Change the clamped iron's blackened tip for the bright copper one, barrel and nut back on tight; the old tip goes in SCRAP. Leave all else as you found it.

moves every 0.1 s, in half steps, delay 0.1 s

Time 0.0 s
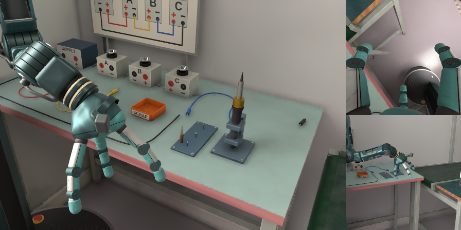C530 R477598359526590466405530508148t500416653i573542653m427542653e413564436

hold
B504500500
B513500500
B519500500
B516500500
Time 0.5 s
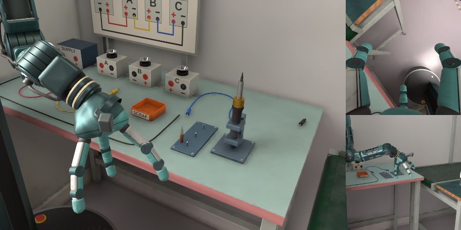C530 R481598359526590466405531508148t500416653i573542653m427542653e418564437

hold
hold
hold
hold
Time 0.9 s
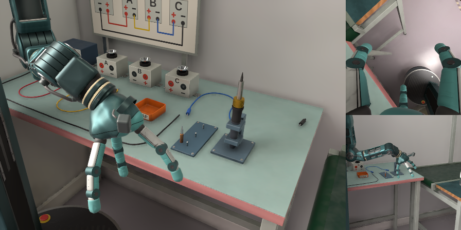C530 R484598359525590466405530508148t500416653i573542653m427542653e420564437

hold
hold
hold
R500506500e500508500
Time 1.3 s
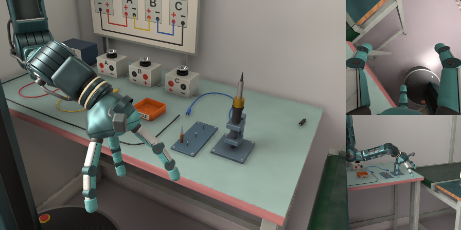C530 R484598359526590466405530508148t500416653i573542653m427542653e419564437

R496514500e500516500
R497516499e500518500
R500508500
hold
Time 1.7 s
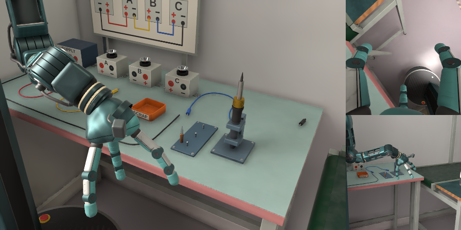C530 R483601359526590466405530508148t500416653i573542653m427542653e420567437

hold
hold
R500498500
R504492505t500506500i495497500m505497500
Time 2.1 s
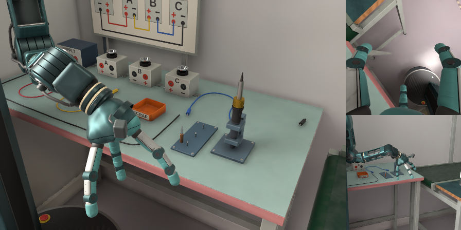C530 R483601359526590466405530508148t500416653i573542653m427542653e420567437

R511482511500496500500t500512500i490494500m510494500
R519466521498488501500t500511500i490494500m510494500
R526450529498480501500t500509500i491495500m509495500
R530440533498470501500t500506500i491495500m509495500
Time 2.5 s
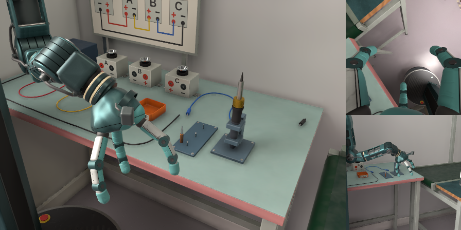C530 R487594363528590467405530500125t500429653i561535653m439535653e420567436

R533434535497464503500t500505500i491495500m509495500
R533434537497464503500t500505500i491495500m509495500
R534434538498464501500t500507500i491495500m509495500
R537436540498462501500t500508500i491495500m509495500
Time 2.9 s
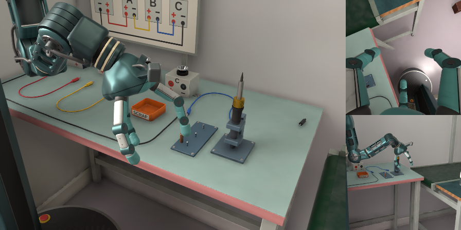C530 R494580372535590473408528474104t500436653i551529653m449529653e425566429

R540438543497464503500t500508500i490494500m510494500
R547442550499472503500t500508500i490494500m510494500
R555444560500482500500t500508500i490494500m510494500
R563452570500490500500t500508500i496497500m504497500
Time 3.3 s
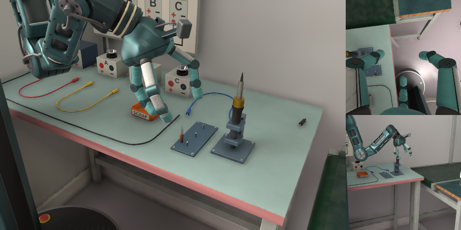C530 R505567383539590479415526454079t500446653i539523653m461523653e434563423

R567464573501492504500t500509500i495497500m505497500
R563476570502486510500t500512500
R558486561504478516500t500504499i493496498m507496498
R556496556505472519500t500515496i479488493m521488493
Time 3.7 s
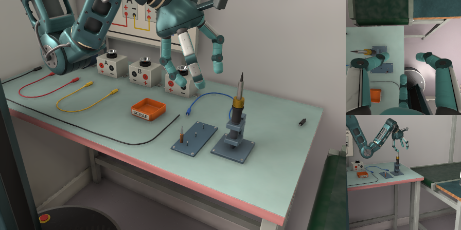C530 R518561398534593484418520446064t500458653i534520653m466520653e446559422

R555500554504470522500t500502500i499499500m501499500
R553502555504468522500t500501501i505503502m495503502
R551502555504468522500i511506503m489506503
R551506555503470520500
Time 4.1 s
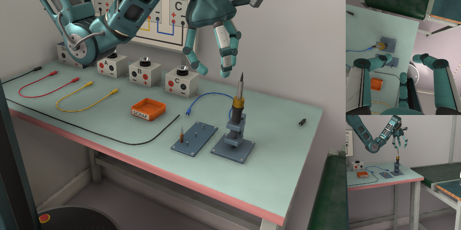C530 R528561408522597492429511431056t500461652i531518652m469518652e458553422

R553510555503470520500
R550518553504470522500
R549528550505472519500
R539540541504478516500
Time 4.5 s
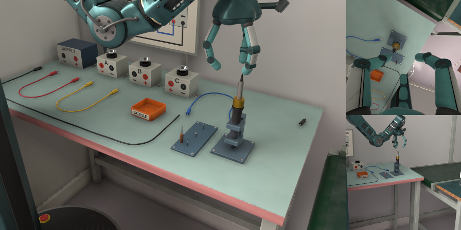C530 R539565420507600498445502416062t500461653i534520652m466520652e471544424

R529548530502484510500
R515542518501492504500
R507528506
R500514500500500500500
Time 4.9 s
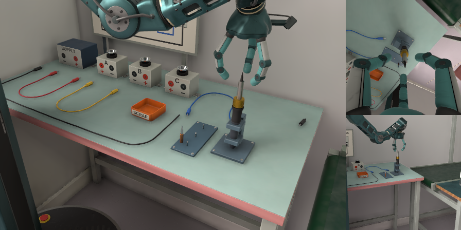C530 R544574426500600500454500411062t500461653i534520652m466520652e476540426

hold
R500500500
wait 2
R500500500
R500502500t500503500i498499500m502499500
R499508498500506500500t500509500i493496500m507496500
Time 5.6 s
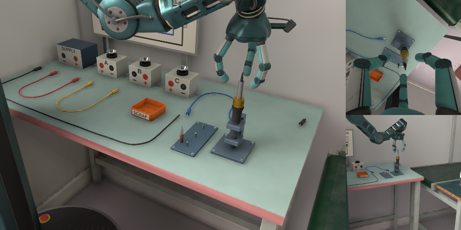C530 R544575426500600500454500411062t500461653i534520652m466520652e476540426

R499514498500514500500t500512500i490494500m510494500
R499516498500524500500t500512500i490494500m510494500
R499516498500532500500t500504499i495497499m505497499
R499516498500536500500t500515494i481489492m519489492
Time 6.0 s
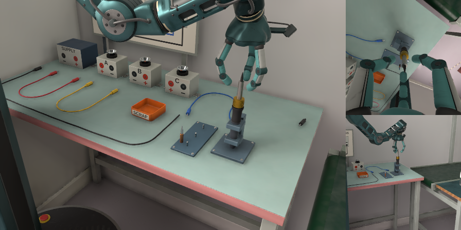C530 R544578425500600500442500418038t500474653i524514653m476514653e473543427

R499516498500536500500t500502500i497498500m503498500
R497516499499536498500t500509497i490494496m510494496
R497514499499536498500t500495503i506504504m494504504
R500514500500536500500
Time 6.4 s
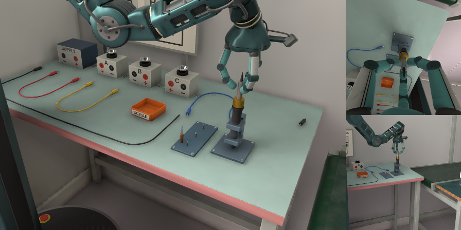C530 R544581425500600500425500434021t500480651i516509650m484509650e470546429

R500516500500534500500
R500516500500534500500
R500516500500536500500
R500514500500536500500
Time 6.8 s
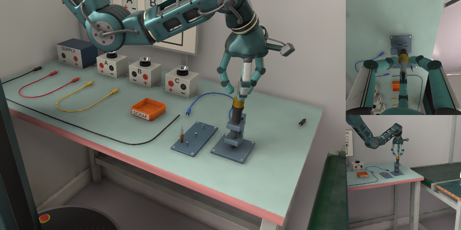C530 R544585425500600500409500460030t500477652i520512653m480512653e467550431

R500514500499536498500
R500516500499534498500
R498516501500534500500
R500516500500528500500
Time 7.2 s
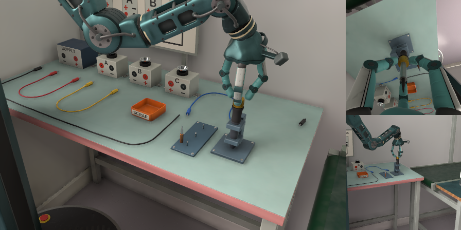C530 R544587425501600500402501482030t500477653i520512653m480512653e465551433

R500516500500518500500
R500512500500508500500
R500504500
hold
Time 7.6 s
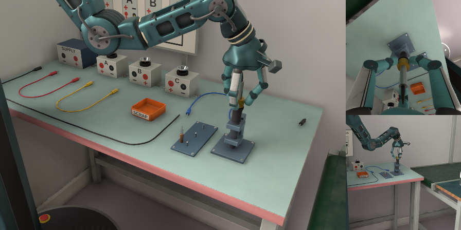C530 R544591425501600501400501497030t500477653i520512653m480512653e463552435

hold
R500500500500498500500t500505500i495497500m505497500
R500500500500494500500
R500500500500482500500t500505500i495497500m505497500
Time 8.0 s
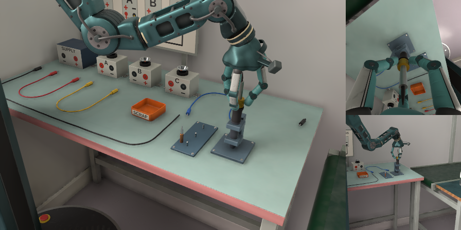C530 R544591425501600500400501495024t500480653i518510653m482510653e463552434

R498500501500466500500t500501499i498499499m502499499
R497500499500434500500t500508496i489494494m510494494
R499500498500406500500t500515492i481489488m518489489
R500500500500392500500t500521489i475486484m523487485
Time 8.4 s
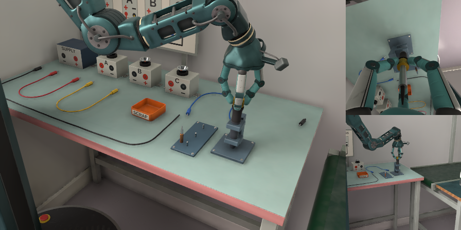C530 R543591425500600500413500451020t500480652i516509652m485509652e466550431

R500498500500388500500t500520490m522487486
R500498500500388500500i477486485
R500498500500388500500
R500496500500388500500
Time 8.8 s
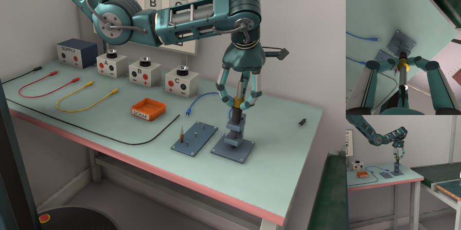C530 R543591425500600500478500403019t500481652i516509652m485508651e476540426

R501496502500396500500
R499496503502436499500
R499496503502476499500
hold
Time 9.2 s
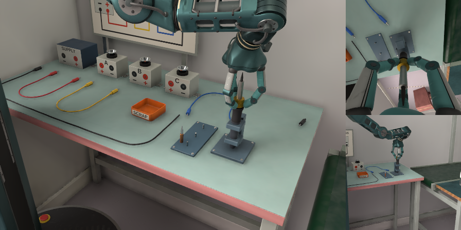C530 R543591425500600501527501404019t500481652i516509652m485509652e484531424

hold
R499498503500504500500t500514494i482489490m516490491
R499498503500506500500t500505498i494496497m506496497
R499498503499510498500t500499500i501500500m499500500
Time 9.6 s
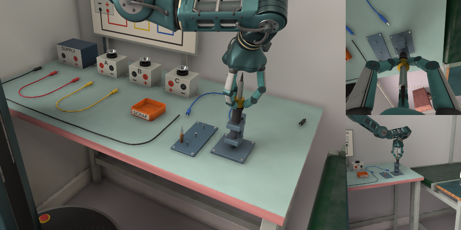C530 R543591425500600501526501404020t500481652i516509652m485509652e484530424

R499498503497514499500t500499500
R499498503498518501500t500498500i501501500m499501500
R501500502500528500500
R502500499500560500500i500500499m499500499
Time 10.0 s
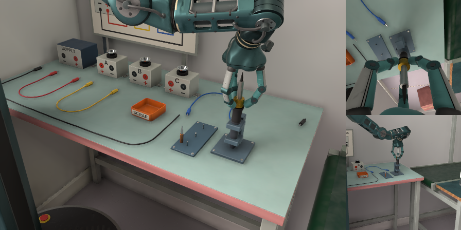C530 R543590425500600500512500401026t500479652i519511653m482510652e482533425

R499500498500594500500
R498500501500610500500
R498500501500612500500
R498500501500612500500
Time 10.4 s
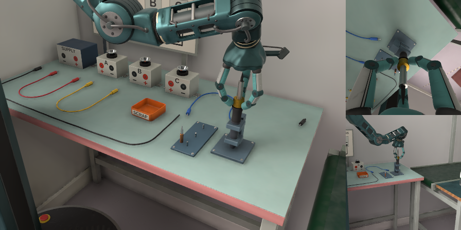C530 R543590425499600500441500419026t500478652i519511652m482510651e471546428

R499500503499612498500
R499500503499610498500
R500500500500602500500t500501499
R500500500502566499500
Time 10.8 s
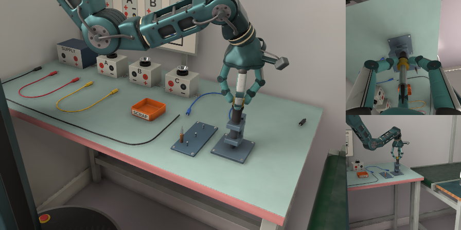C530 R543590425500600500403500478026t500478652i519511652m482510651e465551432

hold
hold
R500500500498500501500
hold
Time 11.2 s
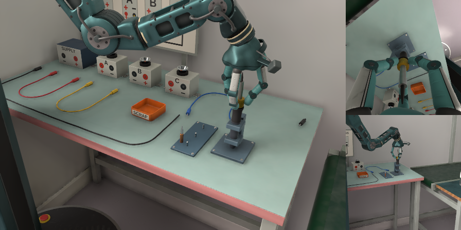C530 R543590425501600500400501497026t500478652i519511652m482510651e463553435

hold
R500500500500496500500t500498501i499499501m500500501
R500500500500492500500i497498501m502499501
R500500500500482500500i496498500
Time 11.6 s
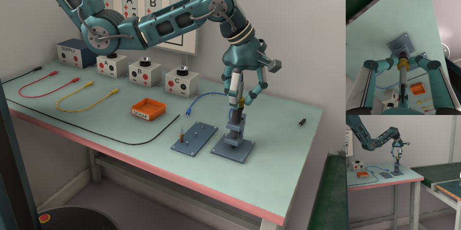C530 R543590425500600500400500495026t500477652i518510653m482510652e463552435

R500500500500466500500i498499499m504498500
R500500500500434500500i500500499m504497500
R500500500500406500500t500503499i495497498m503498498
R502500499500392500500t500506497i491495496m506496496
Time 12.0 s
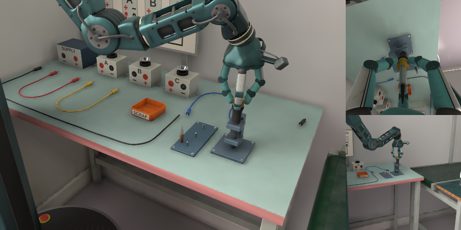C530 R543590425500600500408500460024t500477653i518510653m485509653e464551432

R502500499500388500500t500506498
R502498499502388499500
R503498501503388501500t500504499
R503498501501388502500
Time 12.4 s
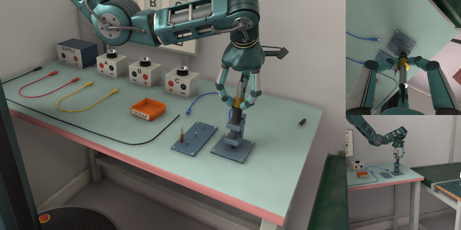C530 R543591424501600500477500403022t500479652i517510652m485509652e476541426

R501498504500394500500
R500498504500432500500
hold
hold
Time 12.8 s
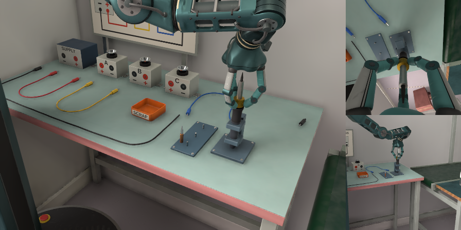C530 R543590424501600500527500404022t500479652i517510652m484509652e484531424

hold
R500498504501502502500t500502499i496498498m503498498
R500498504501508502500t500499500i499500500m500500501
R500498504498520501500i501500500m499500500
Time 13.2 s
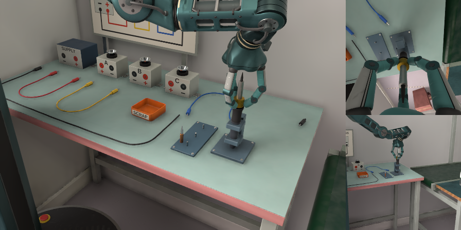C530 R543590425500600501525501403023t500479652i517510652m484509652e484531424

R499500503498534501500t500498500i501501500m499501500
R498502501498566501500
R498500501500596500500t500501500m500500499
R498500501500610500500t500501500
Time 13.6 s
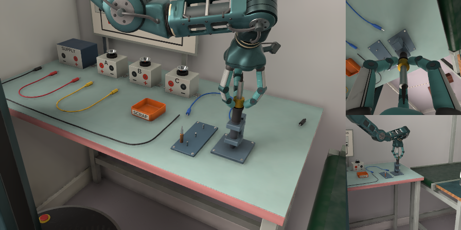C530 R544590425500600500479500402026t500477652i519511653m482510652e477540426

R497500499500612500500
R498500501500612500500
R499500503500610500500
R499500503500610500500
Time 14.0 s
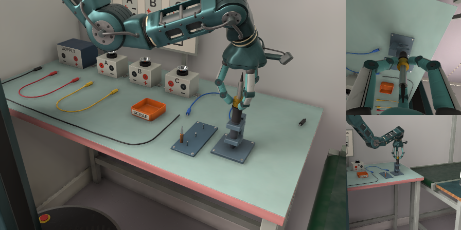C530 R543590425500600500419500441026t500478652i519511653m482510652e468548429

R501500502500604500500i501501500m498501500
R500500500501566497500
R500500500499524498500
Rt500499501
